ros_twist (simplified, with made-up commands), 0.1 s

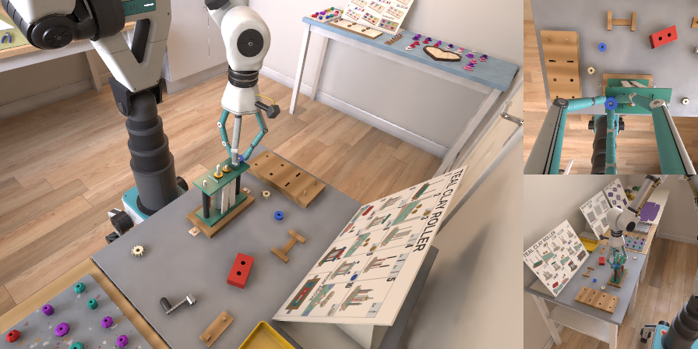R 469 -28 153, 0 0 -100, -47 -88 0, 19, tips 0 -16 199, 14 8 199, -13 8 199. Base. Camera 835 -450 637, -41 60 -69, 76 64 10

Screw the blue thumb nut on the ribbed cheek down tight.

twist: {linear: {x: 0.000, y: 0.000, z: 0.000}, angular: {x: 0.00, y: 0.00, z: 0.00}}
gripper: {position: 0.000}
thumb: {thumb_x: 0.000, thumb_y: -0.071, thumb_z: 0.031}
index: {index_x: 0.123, index_y: 0.058, index_z: 0.065}
middle: {middle_x: -0.111, middle_y: 0.054, middle_z: 0.055}
cmd_vel: {linear: {x: 0.000, y: 0.000}, angular: {z: 0.00}}
